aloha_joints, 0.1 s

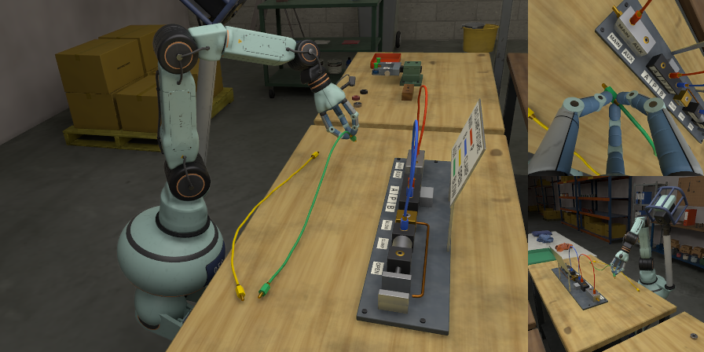R joints -36 -14 111 -33 51 126, 421 165 136, 50 -2 -86, 20 -97 15, 9, tips 0 -15 147, 10 4 146, -10 4 146. Torso joints 59. Base. Camera 639 -1170 706, -30 84 -46, 95 30 -8
[-0.625, -0.248, 1.937, -0.577, 0.892, 2.192, 0.06, 0.000, -0.015, 0.147, 0.010, 0.004, 0.146, -0.010, 0.004, 0.146, 0.059, 0.000, 0.000, 0.000]

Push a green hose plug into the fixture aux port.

[-0.676, -0.194, 1.906, -0.772, 0.928, 2.162, 0.00, 0.000, -0.014, 0.147, 0.001, 0.002, 0.141, 0.000, 0.002, 0.141, 0.059, 0.000, 0.000, 0.000]
